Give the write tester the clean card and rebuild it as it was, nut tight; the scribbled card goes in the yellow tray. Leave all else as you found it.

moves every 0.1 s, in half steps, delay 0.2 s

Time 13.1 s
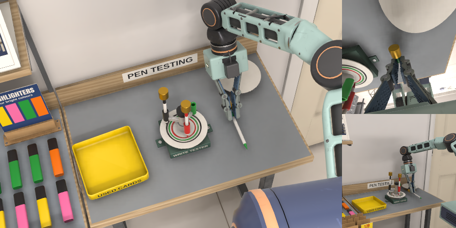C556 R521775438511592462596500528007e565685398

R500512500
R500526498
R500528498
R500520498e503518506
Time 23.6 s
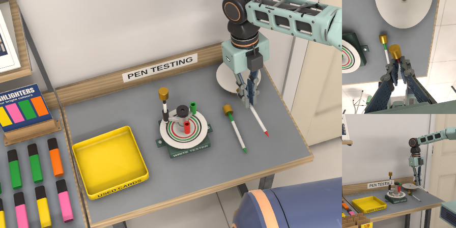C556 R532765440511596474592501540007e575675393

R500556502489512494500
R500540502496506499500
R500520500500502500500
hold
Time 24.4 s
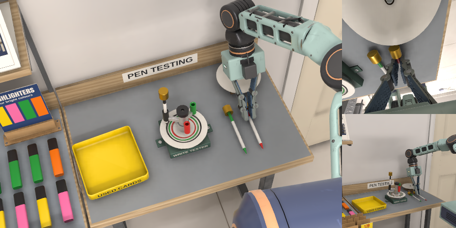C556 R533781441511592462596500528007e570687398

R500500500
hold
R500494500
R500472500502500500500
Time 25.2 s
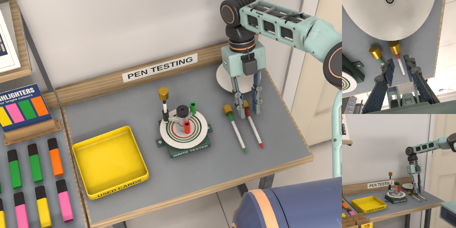C556 R532773441511593464595500530028e572680396

R485470490525474511500
R487472492524474513500
R485472492522474513500
R487472492520476515500e543464464
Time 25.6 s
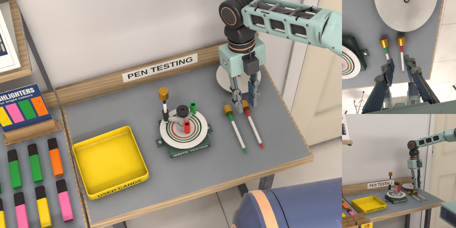C556 R529765439509598484588500548028e579666387

R487474492520476517500e547470464
R489474494520474517500e548474462
R487474494520474519500
R487474494519476521500
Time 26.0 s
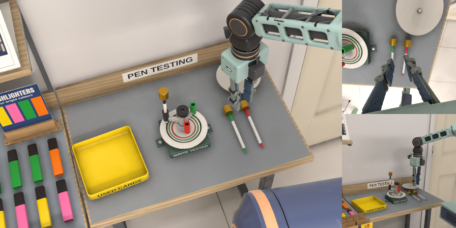C556 R527760438500600500579500562028e586660381

R489476494517476521500
R489476494517474521500
R489476494515474522500
R491476495515474522500
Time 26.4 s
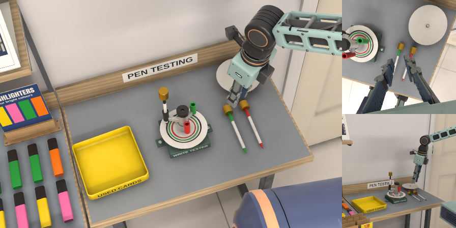C556 R524754437485598513565500576028e597656373

R490476497513474524500
R490476499513474524500e567552483
R490478499511476526500
R488478498511476526500
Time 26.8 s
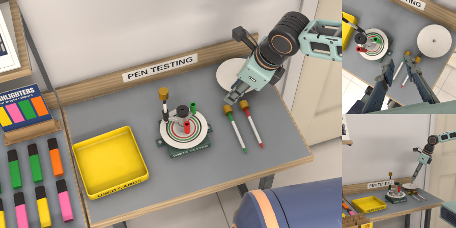C556 R521748435463591520547500588028e613663366

R488478498509474525500
R486480498507474525500
R480484499506474527500
R468492496506474527500
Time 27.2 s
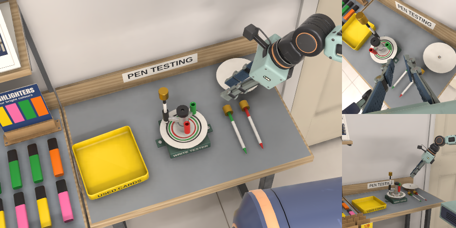C556 R518743435443580517529500596028e624679365

R456500496504476527500
R444508494502474527500
R436512495502474529500e483604538
R434516495500476528500
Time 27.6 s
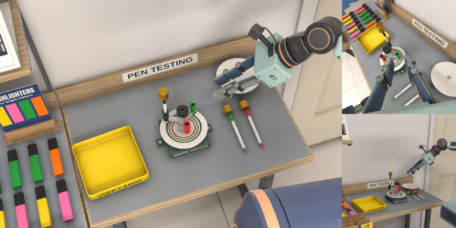C556 R511742434425566507510500600028e626699370

R434518495498476526500
R448514497499482520500
R462510497498488514500
R482502498499494508500
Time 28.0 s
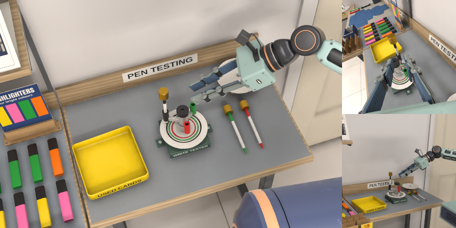C556 R496745433414550492491500600028e619718378

R494500499
hold
hold
R478508497
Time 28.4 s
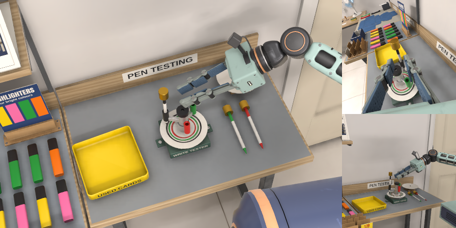C556 R493746433412545488487500599028e617721379

R454516494e477510517
R447516493
R456510494
R474504496
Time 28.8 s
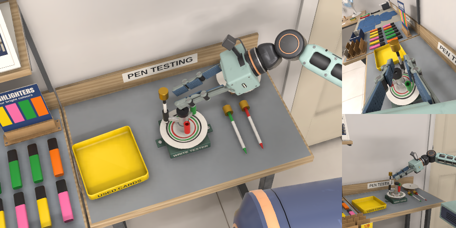C556 R488748432412545488487500599028e614722381

R492502499
hold
R502500500500500500472
hold
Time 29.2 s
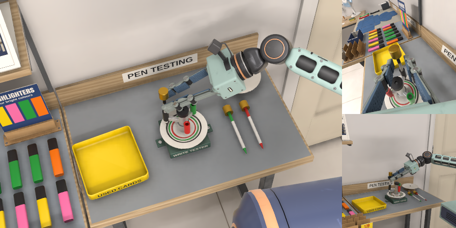C556 R482749431412545488487500599028e611722384

hold
hold
hold
hold
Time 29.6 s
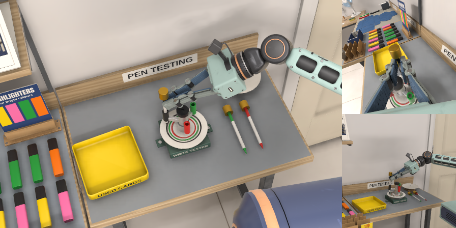C556 R482749431412545488487500599008e611722384

R500496500
R500474500
R500446500
R500428498
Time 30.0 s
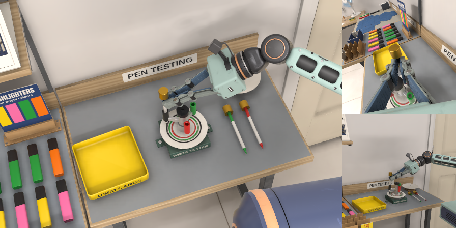C556 R482747432412545488487500599007e611720384

R498422498e497460506
R498428500e495466505
R500438500e495476505
R500464500e500486498
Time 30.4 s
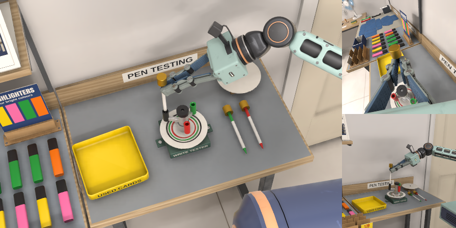C556 R482731431412546488487500599007e611711385

hold
R500500500
hold
hold
